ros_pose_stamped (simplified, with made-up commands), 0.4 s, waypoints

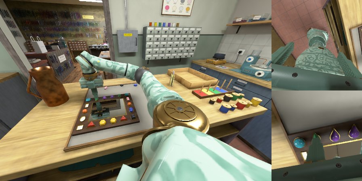R 484 -407 1111, 1 0 -100, -80 -60 -1, 0. L 335 91 1392, 0 0 -100, 0 -100 0, 110. Base. Head -68 32. Camera 88 -82 1428, 33 -79 -52, -92 -38 0
right_pose: {position: {x: 0.4842, y: -0.4069, z: 1.1114}, orientation: {x: -0.893, y: 0.449, z: -0.005, w: 0.004}}
right_gripper: {position: 0.0000}
left_pose: {position: {x: 0.3351, y: 0.0909, z: 1.3923}, orientation: {x: 1.000, y: 0.001, z: 0.000, w: 0.001}}
left_gripper: {position: 0.1100}
base: {forward: 0.0000, left: 0.0000, turn_left: 0.000}
head: {pan: -1.179, tilt: 0.550}

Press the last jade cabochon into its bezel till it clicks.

right_pose: {position: {x: 0.4848, y: -0.4071, z: 1.1074}, orientation: {x: -0.894, y: 0.449, z: 0.000, w: 0.001}}
left_pose: {position: {x: 0.3369, y: 0.0899, z: 1.3917}, orientation: {x: 1.000, y: 0.001, z: -0.001, w: 0.001}}
base: {forward: 0.0000, left: 0.0002, turn_left: 0.000}
head: {pan: -1.177, tilt: 0.550}
